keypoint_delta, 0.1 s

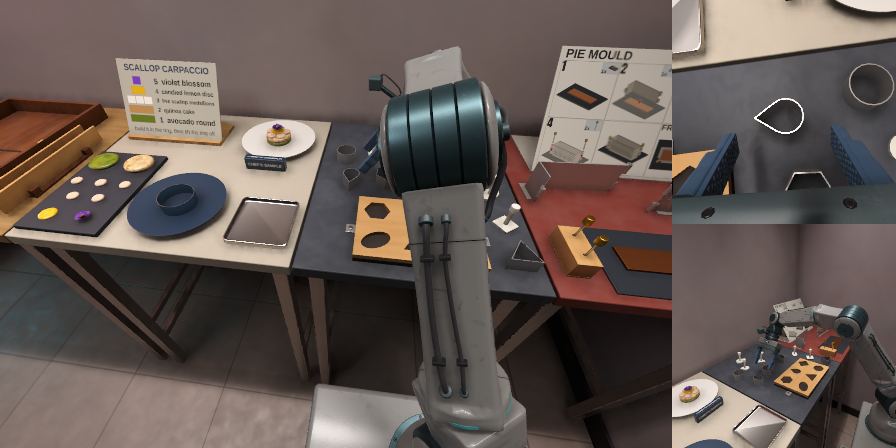R 74 399 601, -52 85 10, 19 0 98, 80. Base. Camera 486, 0 72 69, 100 0 0

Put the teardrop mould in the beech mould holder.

R492512499500500500500500500 B500500500
